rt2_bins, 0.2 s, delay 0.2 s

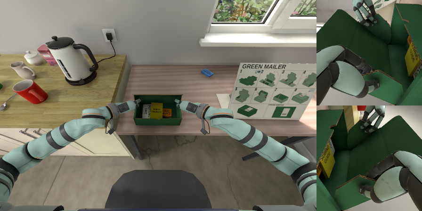R 458 -104 954, 74 19 -65, 13 90 41, 0, tips 12 33 103, 17 42 105, 4 49 103. L 459 109 953, 73 -19 -65, -13 90 -41, 0, tips 12 -33 103, 18 -41 104, 4 -49 103. Base. Head 0 48. Camera 111 0 1404, 60 0 -80, 0 -100 0

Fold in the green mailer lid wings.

0 125 125 120 115 116 147 255 128 125 130 128 130 129 128 128 128 125 130 120 141 116 109 255 128 128 128 128 128 128 128 128 128 128 128 128 128 128
